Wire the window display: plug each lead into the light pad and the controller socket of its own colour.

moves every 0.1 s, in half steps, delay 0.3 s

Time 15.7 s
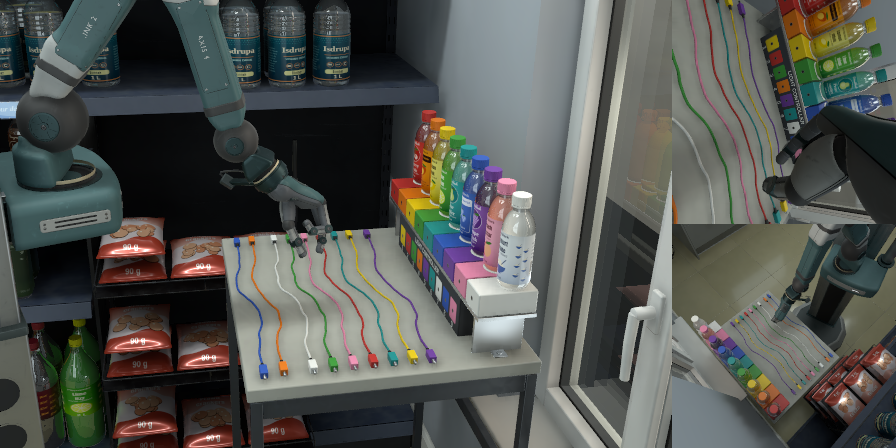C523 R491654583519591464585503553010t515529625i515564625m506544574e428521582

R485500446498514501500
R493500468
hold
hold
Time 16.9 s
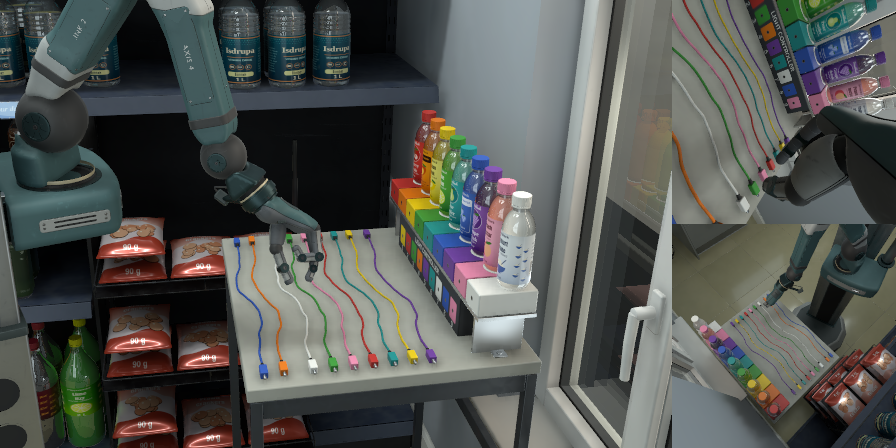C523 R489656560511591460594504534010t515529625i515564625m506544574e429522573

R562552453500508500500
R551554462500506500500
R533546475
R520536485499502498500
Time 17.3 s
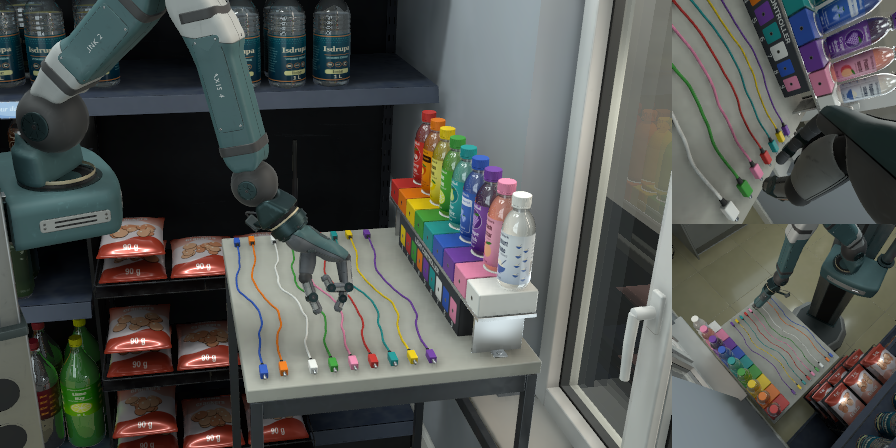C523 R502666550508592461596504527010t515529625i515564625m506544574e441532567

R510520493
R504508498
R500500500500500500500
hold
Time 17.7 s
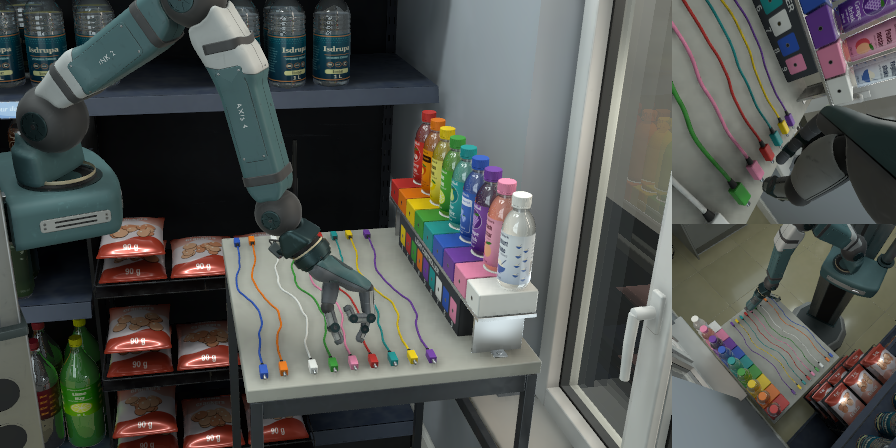C523 R510675544506592461597504524010t515529625i515564625m506544574e449542563

hold
R501516502504504500500
R502534505507508501500
R502540505507506501500
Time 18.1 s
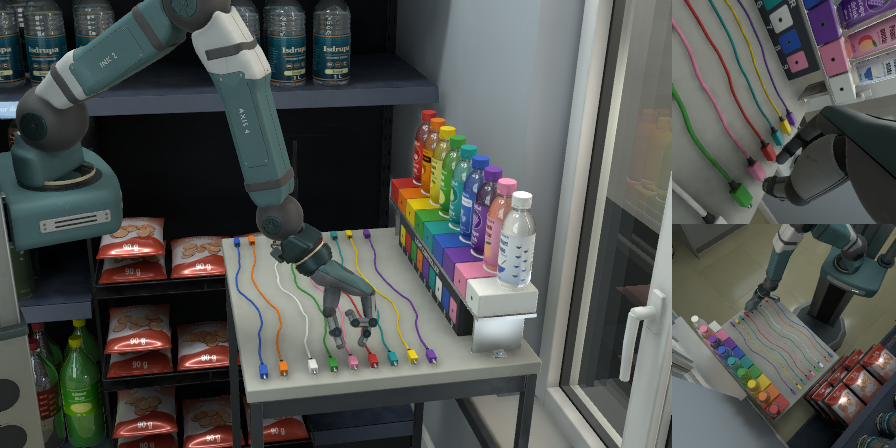C523 R510676544506592461597504524010t515529625i515564625m506544574e450543563

R502534504
R498520501
R500508500
hold
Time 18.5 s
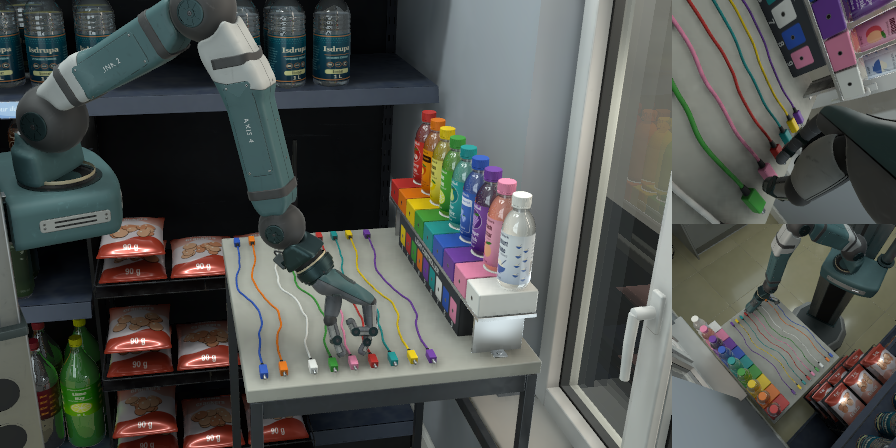C523 R511681545504593464598503521010t515529625i515564625m506544574e453547562

Rt500506500i500496500
hold
Rt500506500
Rt500505500i500496500
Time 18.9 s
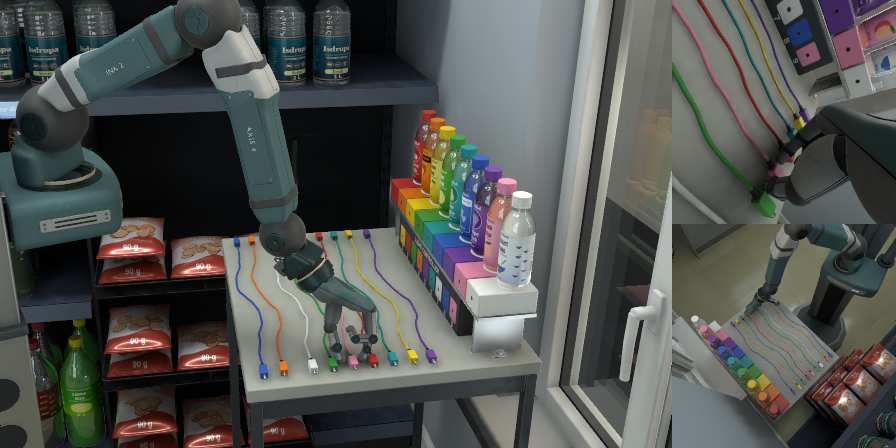C523 R510684545504593464598503520010t515529625i515564625m506544574e454549562

Rt500505500i500496500
Rt501504499i501496499
Rt501511496i502490496m500500497
Rt502518493i503483493
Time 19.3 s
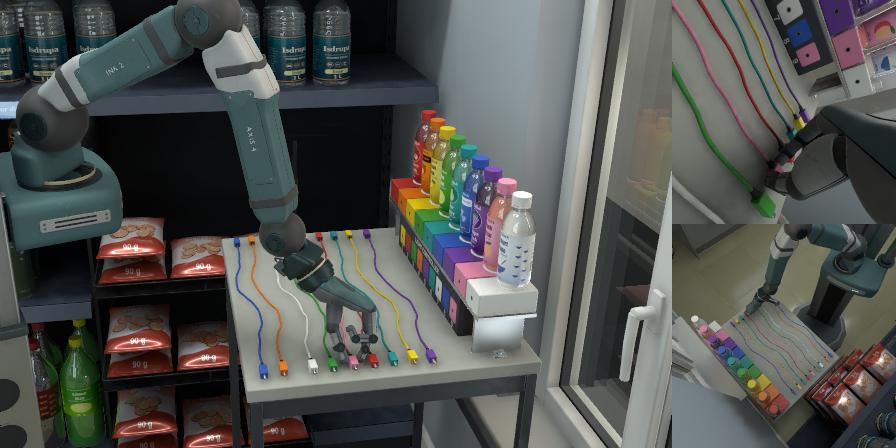C523 R511684545504593464598503520003t515534625i515560625m506544574e454549562

R500498500t501513495i502488495m500500497
R499480503497494503500t501507498i501493498m500500497
R500462504492486506500m500500497
R500444509487478510500m500500497
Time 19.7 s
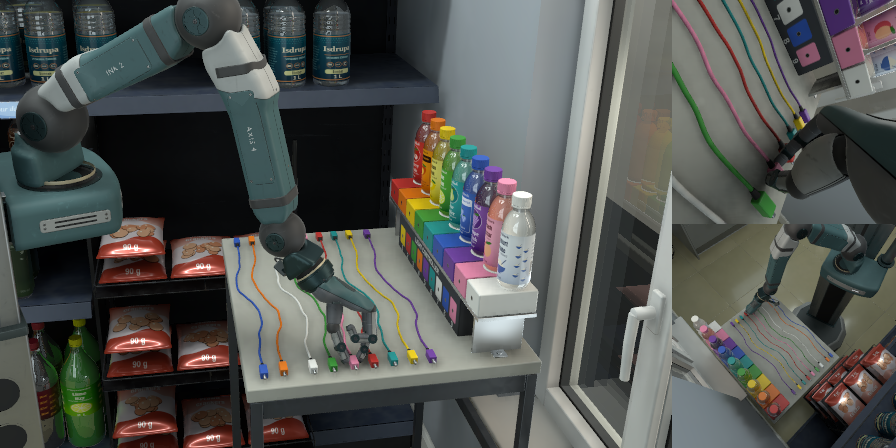C523 R511684545504593464598503520000t515536624i516559625m506544572e454549562

R500438511484472514500m500500497
R505448515482468514500t501509497i501492497m500500497
R508462518482466514500t501508497m500500497
R509476520482466514500m500500497
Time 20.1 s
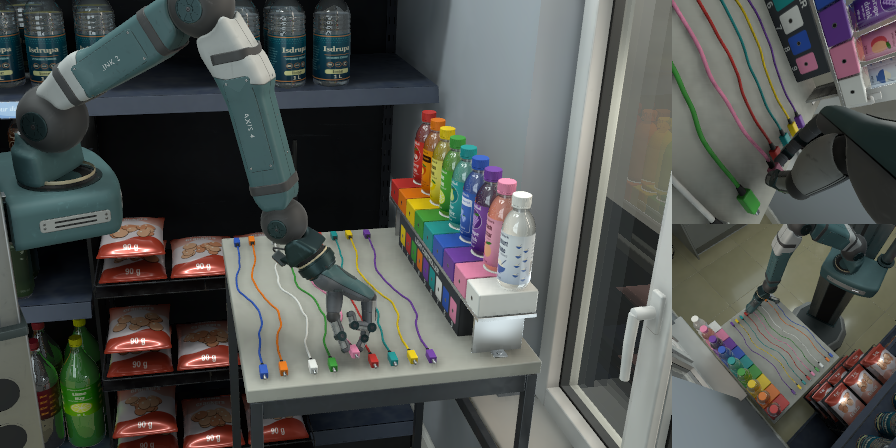C523 R510678546504591459596508528001t515536624i516559625m506544569e451544564

R509480520484466514500i501493498m500500497
R509486520484466514500m500500497
R512486521484466514500
R512490521486466513500
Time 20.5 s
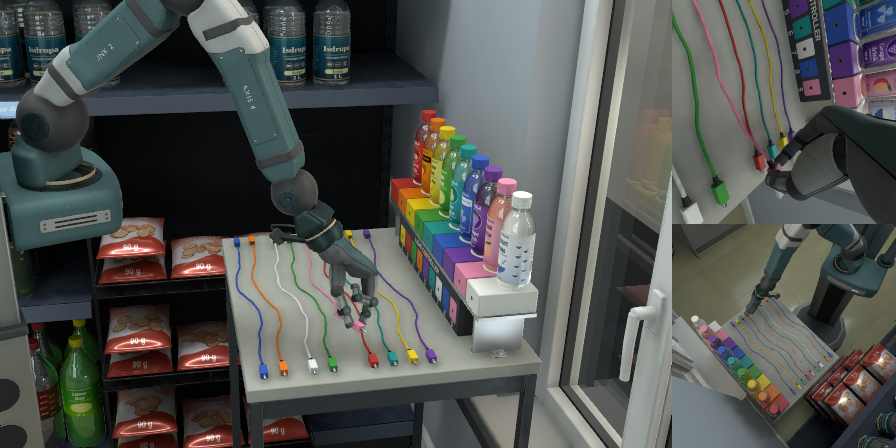C523 R512669549506586449585522548001t515536624i516559625m506545566e446537567

R511492524486466513500
R510492522486464513500
R510492522485464511500
R512494523487464510500
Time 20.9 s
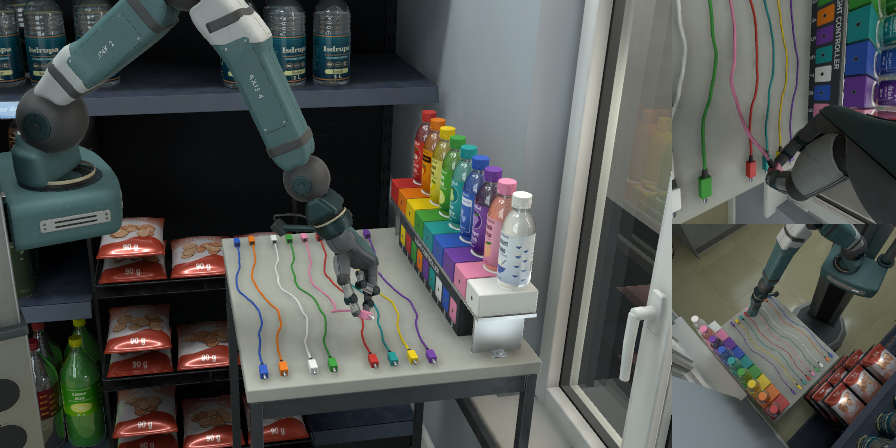C523 R514666553512581442569536563001t515536624i516560625m506545563e446536570

R512494523487464510500
R514496522488464512500
R517498523488464512500
R519502524487464510500
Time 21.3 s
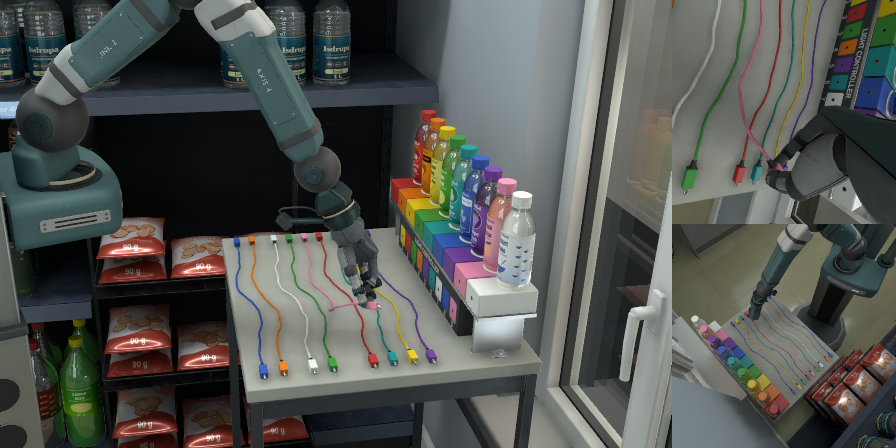C523 R516664557521576438548548574001t515536624i516560625m506545563e446536573

R522504525489464509500t500507498i501492497
R527512527489464509500
R535520530489462509500t500508498i501491497
R545526533491464509500t501510497i502489497
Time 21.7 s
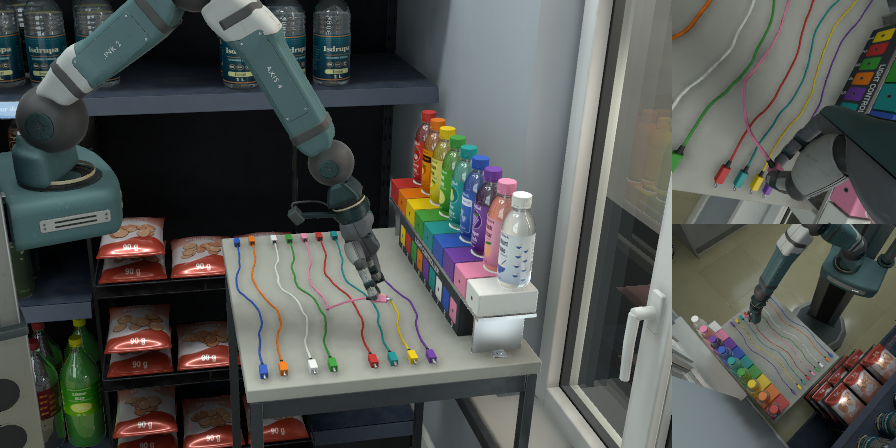C523 R520664562531572438524558578001t515536624i516560625m506545563e448537576

R549532533491468509500t501512496i502488496
R550532528494474507500t501514495i502486495
R547530523495480504500t502516495i503484494m500501500
R547526518498488501500t502517494i503482493
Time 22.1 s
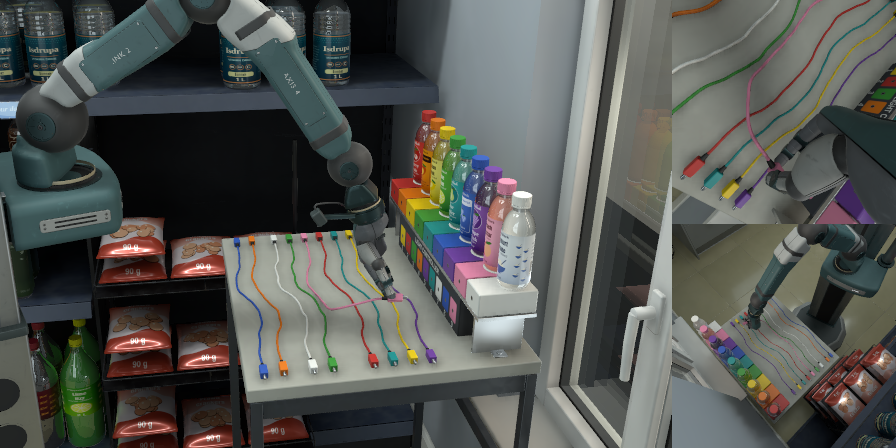C523 R528667568542569441499565576001t515536624i516559625m506545563e452543579

R548526514500494500500
R544522511t501514495i502485494
R537518510500498500500t501512496i502487495
R522510506t501510497i502489496
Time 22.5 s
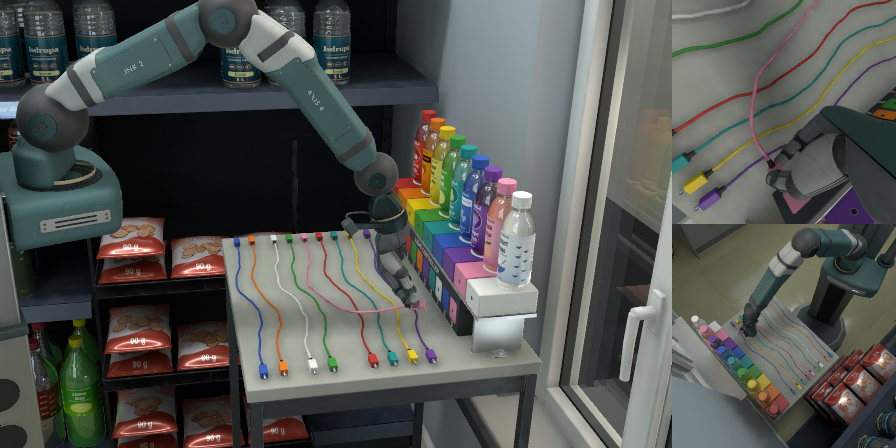C523 R538673572548569446486567573000t515537624i516559625m506545562e459553581

Rt501506498i501493498
hold
R500500500
Rt501507498
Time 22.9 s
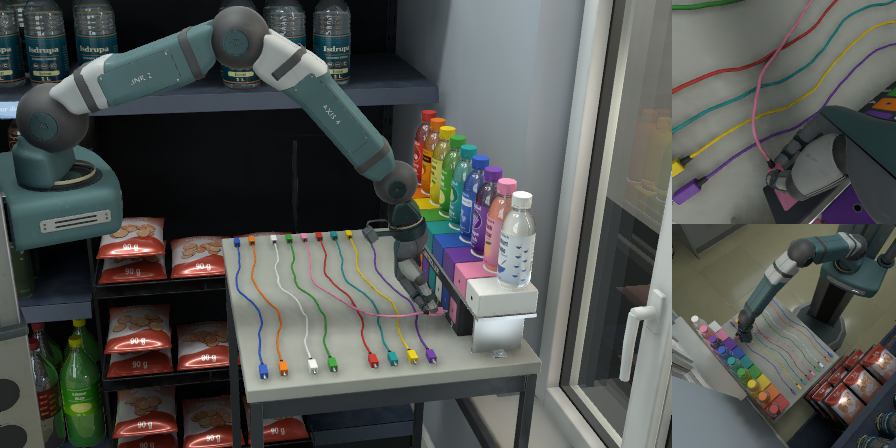C523 R545677574548569446485567572001t515536624i516559625m507545563e463561582

R505500502499498498500
R508500503
R511500504499498498500
R510500502
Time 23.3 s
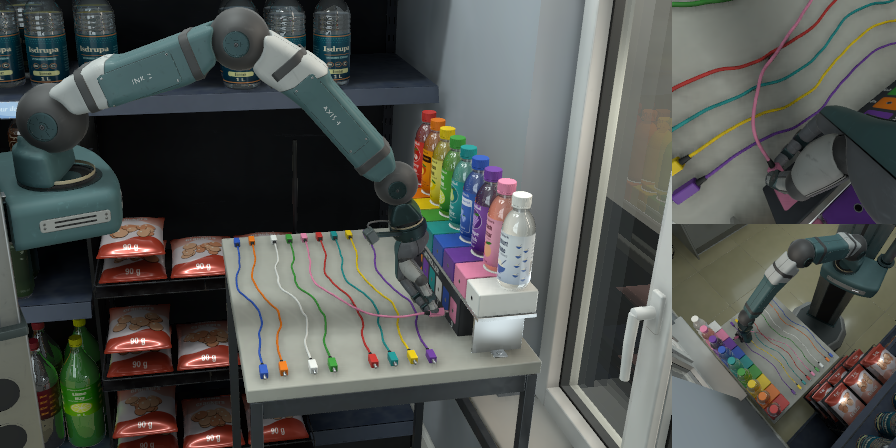C523 R546677574548569446485567572002t515536624i516559625m507545563e463561582

R510500502
R510500502
R507500501
Rt500509498i502490497
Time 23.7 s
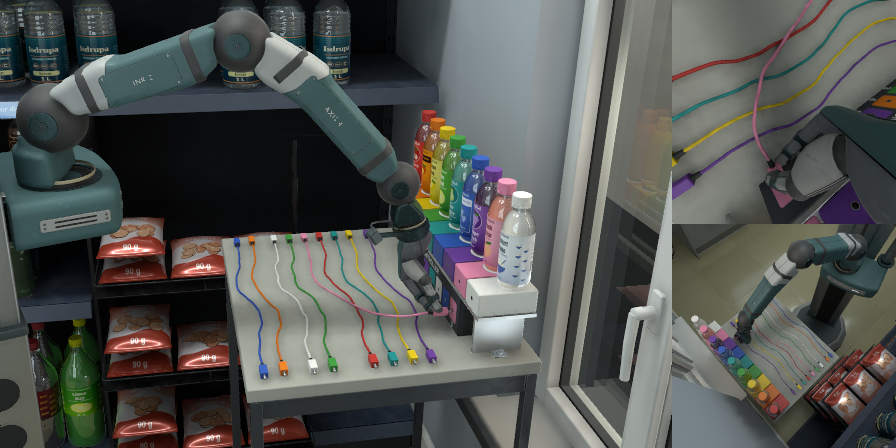C523 R548677575550568447485568572002t515536624i516559625m507545563e463562582

R504500500t499511497i502488496
Rt499512496i502486495
Rt499516494i502483493
R504500498498494501500t501525489i505474488m500500501
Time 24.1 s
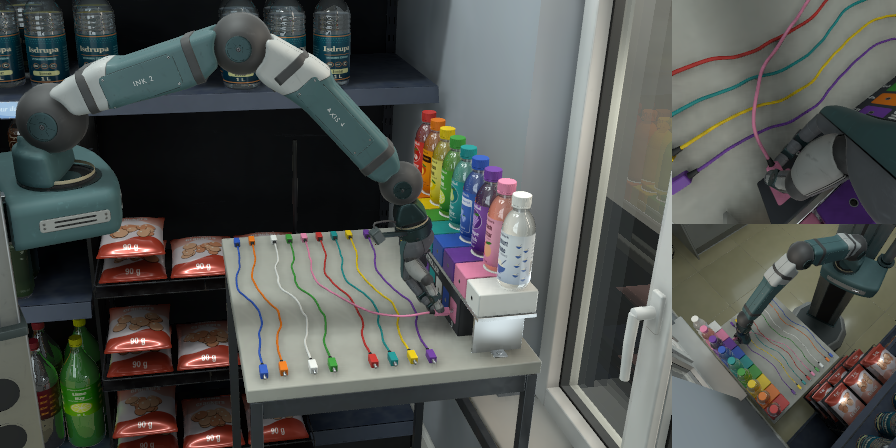C523 R548677575550568447485568572001t517536624i516559625m507545563e464563582

R505500498496490502500t501529486i506470484
R507500497497492503500t501530486i506469484
R508500499498496501500
R511498500m500500499
